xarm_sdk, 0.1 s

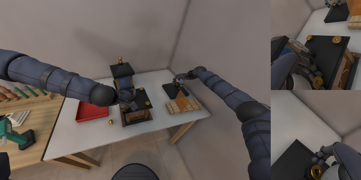R 712 -350 77, 2 0 -100, 95 31 2, 47, tips 15 16 124, 24 78 125, 6 78 126, -10 40 66, -22 39 60. L 415 50 180, 0 -1 -100, -92 40 0, 19, tips 17 -30 124, 24 -64 125, 7 -64 125, -10 -43 58, -22 -42 52. Base. Head 0 45. Camera 132 1 591, 71 0 -70, 0 -100 0
right.set_servo_cartesian([712.3, -350.1, 76.5, 179.0, 0.5, 108.2])
right.set_gripper_position(416)
right.move_thumb(14.9, 15.8, 124.5)
right.move_index(23.5, 77.7, 125.5)
right.move_middle(6.1, 77.8, 125.7)
right.move_ring(-10.2, 40.3, 66.2)
right.move_little(-21.5, 38.6, 59.8)
left.set_servo_cartesian([414.9, 49.6, 179.9, -179.9, -0.3, -113.5])
left.set_gripper_position(169)
left.move_thumb(16.8, -29.7, 124.3)
left.move_index(24.0, -63.9, 125.4)
left.move_middle(6.6, -63.7, 124.7)
left.move_ring(-9.7, -42.6, 57.6)
left.move_little(-21.8, -41.6, 52.4)
base.move(0.0, 0.0, 0.0)
head.move(0.1, 44.8)

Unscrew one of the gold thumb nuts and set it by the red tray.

right.set_servo_cartesian([711.8, -351.0, 76.1, 179.0, 0.4, 108.2])
right.set_gripper_position(421)
right.move_thumb(15.0, 15.8, 124.5)
right.move_index(23.6, 78.5, 125.5)
right.move_middle(6.0, 78.6, 125.7)
right.move_ring(-10.2, 40.4, 65.6)
right.move_little(-21.3, 38.6, 59.9)
left.set_servo_cartesian([415.3, 48.8, 179.7, -180.0, -0.1, -86.5])
left.set_gripper_position(32)
left.move_thumb(17.7, -40.1, 121.3)
left.move_index(23.1, -56.8, 122.9)
left.move_middle(5.6, -57.2, 122.2)
left.move_ring(-9.8, -42.6, 56.9)
left.move_little(-21.0, -41.2, 52.1)
head.move(0.1, 44.9)
